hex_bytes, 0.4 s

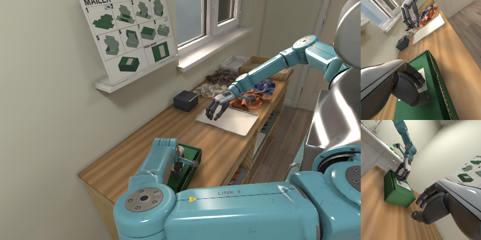R 122 542 777, -44 86 -25, -75 -50 -42, 19, tips 15 30 125, 21 63 125, 5 64 125. L -40 599 522, -2 100 -2, -12 -3 -99, 30, tips 15 -23 124, 21 -68 125, 4 -69 125. Base. Camera 686, -3 58 82, 100 6 0

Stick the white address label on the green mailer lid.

7FA80E7E9800800800B408047AE7FF8008668007F385F80180D8216DF8008008009097FF8608007FC78580880079D809800800800
